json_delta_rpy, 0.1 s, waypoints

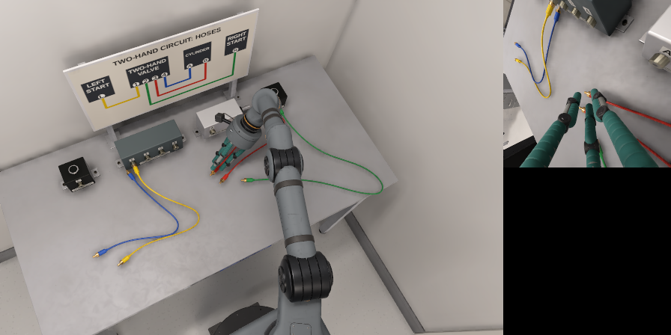R 653 -95 50, -8 55 -83, 98 -12 -18, 25. Camera 175 185 1326, 30 -27 -91, -46 -88 11

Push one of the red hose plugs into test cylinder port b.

{"arm": {"position": {"x": -0.7, "y": 2.1, "z": -11.0}, "rotation": {"roll": -0.1, "pitch": -0.1, "yaw": -0.1}}}
